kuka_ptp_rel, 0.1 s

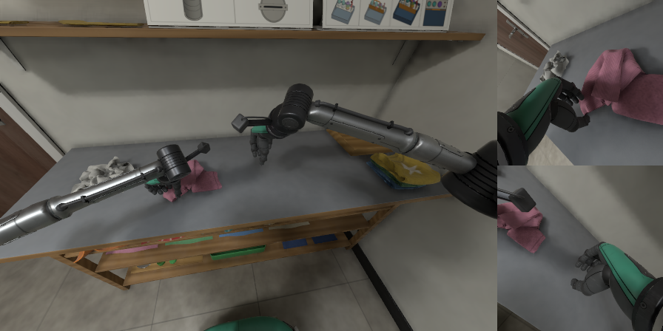R joints 86 49 -74 115 56 -77 54, 529 -109 962, 0 0 -100, 98 19 0, 26, tips 15 26 125, 21 67 126, 4 67 125, -13 67 122, -28 69 109. L joints 71 39 -76 106 31 -105 104, 527 173 846, 1 4 -100, -70 -72 -3, 35, tips 15 -22 125, 21 -72 125, 4 -72 125, -12 -73 122, -28 -74 109. Torso joints 226. Base. Head -9 34. Camera 151 -13 1282, 72 -12 -68, -15 -99 2

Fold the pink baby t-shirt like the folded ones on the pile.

R: PTP_REL {A1 0.00, A2 -0.01, A3 0.00, A4 -0.05, A5 0.01, A6 0.02, A7 -0.03}
R: GRIP(25.6)
L: PTP_REL {A1 -0.47, A2 -0.31, A3 -0.29, A4 -0.58, A5 -0.51, A6 0.54, A7 0.20}
